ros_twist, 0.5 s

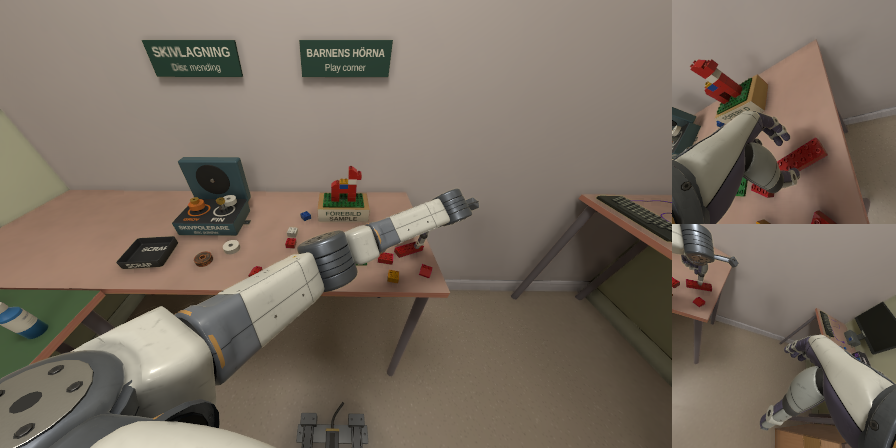R 400 -380 324, 0 0 -100, 100 0 0, 96, tips 15 -12 123, 21 106 124, 4 106 125, -13 107 122, -28 104 102. L 718 21 57, 0 0 -100, -71 -71 0, 45, tips 15 -17 124, 24 -76 125, 6 -76 125, -10 -40 66, -21 -40 59. Base. Head 23 39. Camera 129 34 555, 71 31 -63, 40 -92 0

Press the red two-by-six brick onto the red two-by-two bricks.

right_twist: {linear: {x: 0.000, y: 0.000, z: 0.000}, angular: {x: 0.00, y: 0.00, z: 0.00}}
right_gripper: {position: 0.096}
right_thumb: {thumb_x: 0.000, thumb_y: 0.000, thumb_z: 0.000}
right_index: {index_x: 0.000, index_y: 0.000, index_z: 0.000}
right_middle: {middle_x: 0.000, middle_y: 0.000, middle_z: 0.000}
right_ring: {ring_x: 0.000, ring_y: 0.000, ring_z: 0.000}
right_little: {little_x: 0.000, little_y: 0.000, little_z: 0.000}
left_twist: {linear: {x: 0.001, y: -0.003, z: -0.068}, angular: {x: 0.00, y: 0.00, z: 0.00}}
left_gripper: {position: 0.034}
left_thumb: {thumb_x: 0.001, thumb_y: -0.013, thumb_z: 0.000}
left_index: {index_x: 0.000, index_y: 0.011, index_z: 0.000}
left_middle: {middle_x: 0.000, middle_y: 0.010, middle_z: 0.000}
left_ring: {ring_x: 0.000, ring_y: -0.002, ring_z: 0.001}
left_little: {little_x: 0.000, little_y: 0.000, little_z: 0.000}
cmd_vel: {linear: {x: 0.000, y: 0.000}, angular: {z: 0.000}}
head: {pan: 0.00, tilt: 0.00}
